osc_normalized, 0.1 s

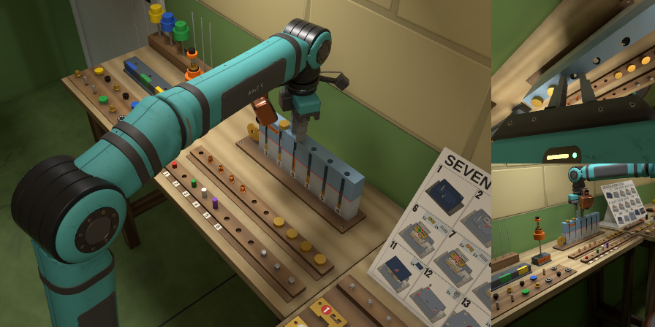R 696 -36 139, -1 0 -100, -62 -79 0, 24. Camera -64 -468 885, 57 44 -70, 60 -80 -1

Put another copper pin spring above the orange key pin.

[-0.052, 0.102, 0.012, 0.000, 0.000, 0.000, 0.57]
